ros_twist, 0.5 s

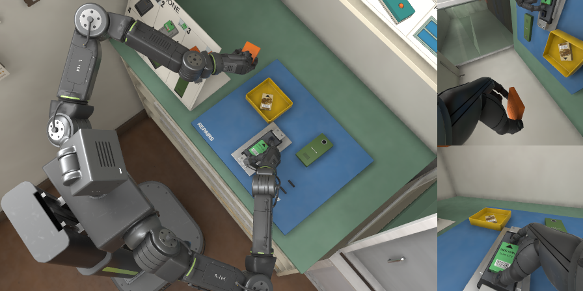R 519 -122 48, 1 64 -77, 100 -1 0, 46, tips 14 -1 104, 13 77 106, 6 38 53, -9 36 47, -19 35 43. L 629 91 254, 85 31 -42, -34 94 0, 27, tips 12 -13 104, 13 -67 105, 6 -38 53, -9 -36 47, -18 -35 43. Base. Camera 157 -394 1448, 18 25 -95, 78 -62 -2

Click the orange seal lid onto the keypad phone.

right_twist: {linear: {x: 0.012, y: -0.009, z: 0.047}, angular: {x: -0.09, y: -0.10, z: 0.11}}
right_gripper: {position: 0.046}
right_thumb: {thumb_x: -0.002, thumb_y: 0.001, thumb_z: 0.000}
right_index: {index_x: 0.000, index_y: 0.000, index_z: 0.000}
right_middle: {middle_x: 0.000, middle_y: -0.001, middle_z: 0.016}
right_ring: {ring_x: 0.000, ring_y: -0.004, ring_z: 0.014}
right_little: {little_x: 0.002, little_y: -0.005, little_z: 0.013}
left_twist: {linear: {x: -0.038, y: -0.071, z: 0.001}, angular: {x: -0.03, y: 0.16, z: -0.14}}
left_gripper: {position: 0.012}
left_thumb: {thumb_x: 0.004, thumb_y: 0.000, thumb_z: 0.002}
left_index: {index_x: 0.000, index_y: 0.000, index_z: 0.000}
left_middle: {middle_x: 0.000, middle_y: 0.000, middle_z: 0.000}
left_ring: {ring_x: 0.000, ring_y: 0.000, ring_z: 0.000}
left_little: {little_x: 0.000, little_y: 0.000, little_z: 0.000}
cmd_vel: {linear: {x: 0.000, y: 0.000}, angular: {z: 0.000}}
